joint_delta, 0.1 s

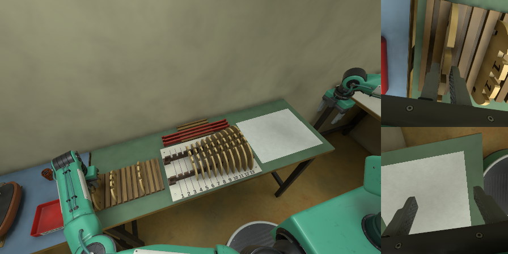R joints 132 71 -124 113 -76 91 -52, 493 -410 981, 0 0 -100, -100 1 0, 82. L joints 99 71 -105 55 96 -87 -18, 567 749 882, 0 0 -100, -1 -100 0, 16. Torso joints 529. Base. Camera 106 392 1646, 63 -17 -76, -31 -95 -5

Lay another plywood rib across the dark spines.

L500500500500500500500491 B500500500
